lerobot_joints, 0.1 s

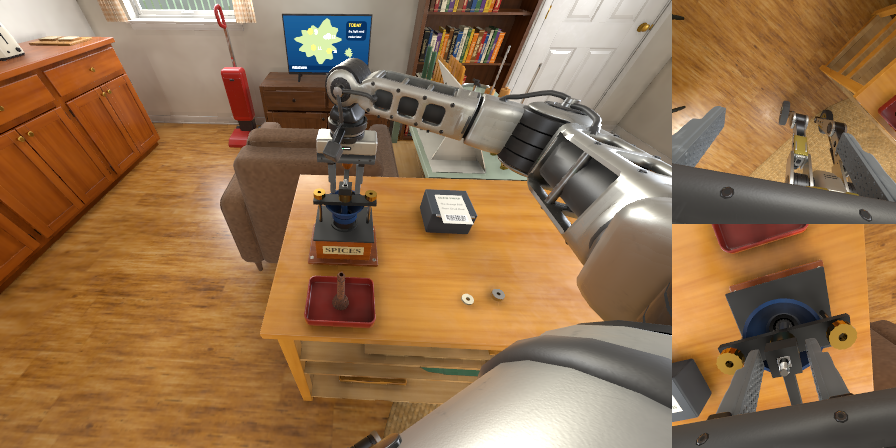R joints 77 45 -74 85 -100 96 -111, 508 -258 201, 0 0 -100, 52 85 0, 42. L joints -25 136 38 94 131 -90 30, 417 288 426, 0 0 -100, 0 -100 0, 110. Torso joints 453. Base. Head -27 46. Camera 112 -36 548, 62 -31 -72, -45 -89 0
{"right_j1.pos": 77.4, "right_j2.pos": 45.0, "right_j3.pos": -74.2, "right_j4.pos": 84.9, "right_j5.pos": -99.6, "right_j6.pos": 95.8, "right_j7.pos": -110.5, "right_grip.pos": 38, "left_j1.pos": -25.4, "left_j2.pos": 136.2, "left_j3.pos": 38.2, "left_j4.pos": 94.5, "left_j5.pos": 131.0, "left_j6.pos": -90.0, "left_j7.pos": 29.9, "left_grip.pos": 100, "t1.pos": 453.2, "forward.pos": 0.0, "left.pos": 0.0, "turn_left.pos": 0.0, "pan.pos": -26.6, "tilt.pos": 45.7}

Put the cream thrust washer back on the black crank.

{"right_j1.pos": 78.2, "right_j2.pos": 45.1, "right_j3.pos": -73.9, "right_j4.pos": 85.0, "right_j5.pos": -99.1, "right_j6.pos": 96.7, "right_j7.pos": -110.4, "right_grip.pos": 38, "left_j1.pos": -25.3, "left_j2.pos": 136.2, "left_j3.pos": 38.2, "left_j4.pos": 94.5, "left_j5.pos": 131.0, "left_j6.pos": -90.0, "left_j7.pos": 29.9, "left_grip.pos": 100, "t1.pos": 453.2, "forward.pos": -0.2, "left.pos": 0.0, "turn_left.pos": 0.0, "pan.pos": -26.6, "tilt.pos": 45.7}
